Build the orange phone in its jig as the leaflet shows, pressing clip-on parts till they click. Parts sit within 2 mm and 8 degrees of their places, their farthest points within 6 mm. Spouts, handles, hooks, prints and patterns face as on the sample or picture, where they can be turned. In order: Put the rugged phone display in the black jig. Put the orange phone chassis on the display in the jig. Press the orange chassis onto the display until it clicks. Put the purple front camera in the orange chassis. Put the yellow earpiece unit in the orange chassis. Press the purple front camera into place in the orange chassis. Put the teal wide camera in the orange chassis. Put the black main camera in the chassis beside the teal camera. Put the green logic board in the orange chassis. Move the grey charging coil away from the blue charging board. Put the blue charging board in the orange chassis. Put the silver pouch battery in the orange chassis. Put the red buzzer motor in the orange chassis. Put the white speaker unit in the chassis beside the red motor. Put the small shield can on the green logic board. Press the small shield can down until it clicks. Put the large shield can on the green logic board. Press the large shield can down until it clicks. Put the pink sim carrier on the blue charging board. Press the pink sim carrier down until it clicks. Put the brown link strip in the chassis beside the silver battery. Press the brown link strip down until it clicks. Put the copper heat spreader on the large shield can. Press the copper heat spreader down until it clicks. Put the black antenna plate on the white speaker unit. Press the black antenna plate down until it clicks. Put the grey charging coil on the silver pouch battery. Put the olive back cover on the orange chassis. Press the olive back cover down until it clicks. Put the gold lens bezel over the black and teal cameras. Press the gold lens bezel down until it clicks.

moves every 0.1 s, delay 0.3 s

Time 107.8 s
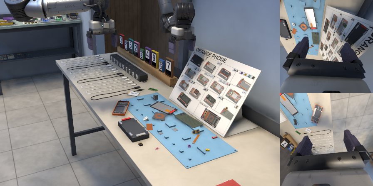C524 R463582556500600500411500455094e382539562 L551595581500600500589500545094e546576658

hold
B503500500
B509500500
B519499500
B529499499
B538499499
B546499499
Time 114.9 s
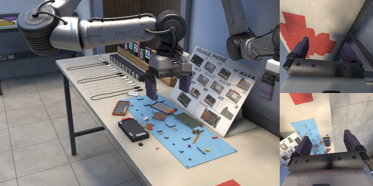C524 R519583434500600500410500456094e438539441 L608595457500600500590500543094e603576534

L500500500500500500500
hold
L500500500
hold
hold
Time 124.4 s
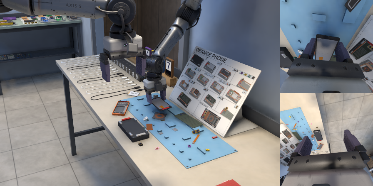C524 R489574445500600500410500456094e409514454 L521649564510599501596490525059e563558613

L492500477501534501500e512515476
L491500478501533502500e510514475
L491500478501533501500
L492500478501534501500
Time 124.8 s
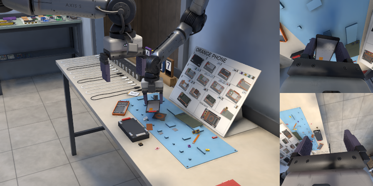C524 R489574445500600500410500456094e409514454 L517648553508600496595491469059e568564603

L491500477501534501500
L492500477501534501500
L491500477501534501500
L491499477502534501500
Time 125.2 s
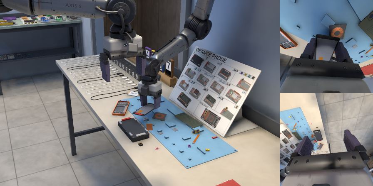C524 R489574445500600500410500456094e409514454 L513648545505600495573493432059e571569592

L492499477502534500500
L492500477501534500500
L491500478501534500500
L491500478501534500500e503503462
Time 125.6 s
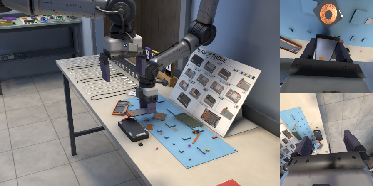C524 R489574445500600500410500456094e409514454 L509648535502600496531495405059e573573578

L491500477501534500500
L492500477502533500500
L491500478502533499500
L491499478501534499500
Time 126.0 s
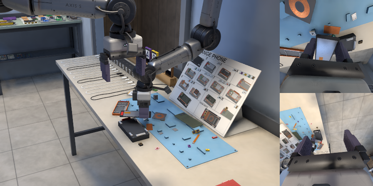C524 R489574445500600500410500456094e409514454 L505648525500600497475497403059e574574562

L492500477501534500500
L492500478501533500500
L492501479500530499500
L494503484500524499500
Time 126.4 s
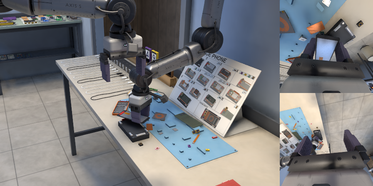C524 R489574445500600500410500456094e409514454 L501648516500600499436499423059e572573548

L497504491500514500500
hold
hold
hold
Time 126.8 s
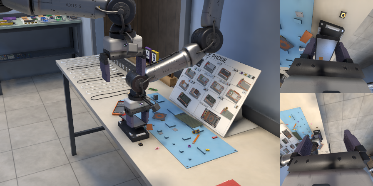C524 R489574445500600500410500456094e409514454 L499650509500600499413500450059e568571538

hold
R500501500
R500503500e500502499 L500499500e502504499
R500507500e500507499 Le504508498
R500511500e500511499 Le506513499
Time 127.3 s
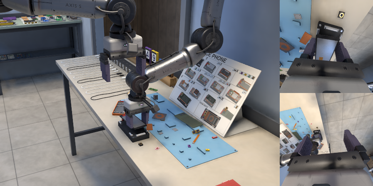C524 R489574445500600500410500456094e409514454 L499649510500600499413499450059e568571538

R500515501e500515500 Le506516500
R500517501e500517500 Le507518500
R500519500e500519500 L500499500e507520499
R500519500e500520500 Le506521498
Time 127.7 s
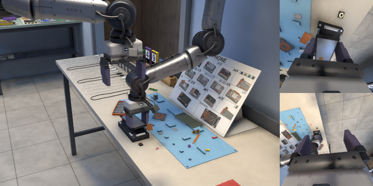C524 R489579445500600500410500456094e409518453 L499649510500600499413499450059e570575538

R500520500e500521500 Le506521498
R500519500e500520500 Le505520499
R500518500e500518500 Le503518499
R500515500e500515500 L500501500e502516499
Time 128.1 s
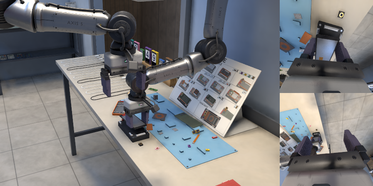C524 R489587445500600500410500456094e409527453 L499649510500600498413499450059e573584537

R500513500e500513500 Le502513498
R500509500e500509500
R500505500e500505500
hold
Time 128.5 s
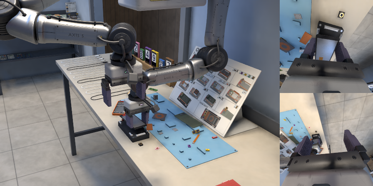C524 R489594445500600500410500456094e409534453 L499649510500600499413499450059e575591537

hold
hold
L499503499501502499500
L499506498501503499500
L498508497500504500500
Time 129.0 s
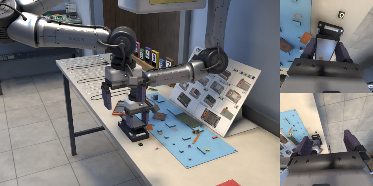C524 R489595445500600500410500456094e409535453 L499649510500600499413499450059e575592537

L499509497500505500500
L499507498500504500500
L499503498500502500500
L500501500500501500500
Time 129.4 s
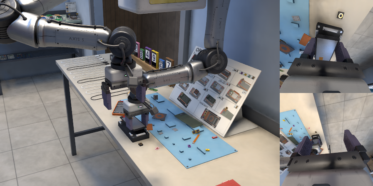C524 R489595445500600500410500456094e409535453 L498652509501600499411500454059e574592535

L500500500
hold
hold
L500501500
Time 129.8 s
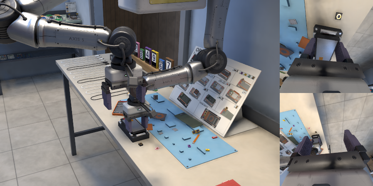C524 R489595445500600500410500456094e409535453 L498653508501600499410501457059e573591534

L500502500501500501500
L500503500
L500503500
L500502500
hold
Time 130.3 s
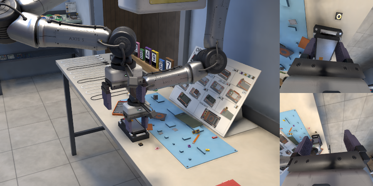C524 R489595445500600500410500456094e409535453 L498654508500600500410500457059e573591534

hold
L500500500500500500504
hold
hold
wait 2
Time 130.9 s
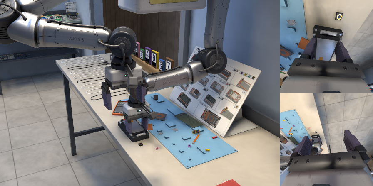C524 R489595445500600500410500456094e409535453 L498655508500600500410500457059e573591535

hold
hold
hold
hold
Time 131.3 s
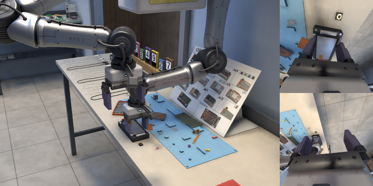C524 R489595445500600500410500456094e409535453 L498655508500600500410500457063e573591535

hold
L500497500
L500492500
L501480499
L504468498
L515460493
L528457487
L543455476
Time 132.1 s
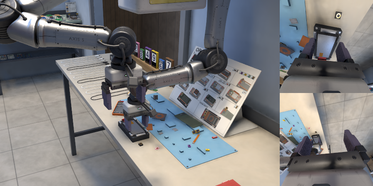C524 R489595445500600500410500456094e409535453 L498648508500600500410500457063e576591534

L552455469
L557455465
L557455464e543485483
L555455462e544477475
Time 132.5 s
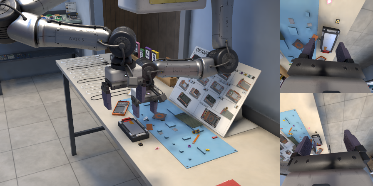C524 R489595445500600500410500456094e409535453 L511630501500600500410500457063e591589527

L550455460499500499500e550460457
L544454455496500497500e550443444
L538454452493500496500e542437447
L533454451492500496500e532438456
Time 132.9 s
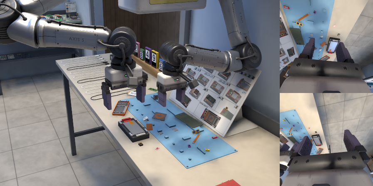C524 R489595445500600500410500456094e409535453 L536609482500600499410500457063e610578515

L531456452491500495500e523448469
L530455451490500495500
L528455450491500495500
L524455448491500495500
